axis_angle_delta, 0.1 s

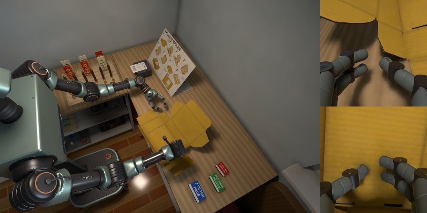R 583 -152 20, 0 29 -96, 94 33 10, 15, tips 0 -16 143, 12 15 146, -12 17 145. L 651 122 49, 42 -79 -45, -87 -21 -45, 16, tips 0 17 145, 12 -16 146, -12 -16 146. Base. Camera 381 -410 1082, 22 45 -86, 93 -37 4

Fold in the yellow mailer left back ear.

right position: -0.2 -0.1 -1.3; rotation: 0.10 0.97 -0.23 0.6; gripper: 1.9; thumb: 0.0 -0.3 0.1; index: 0.0 0.2 0.0; middle: 0.0 0.0 0.1
left position: 0.0 0.1 0.0; rotation: -0.05 0.74 -0.67 0.8; gripper: 1.6; thumb: 0.0 0.0 0.1; index: 0.0 0.0 0.0; middle: 0.0 -0.1 0.0
base: 0.0 0.0 0.0
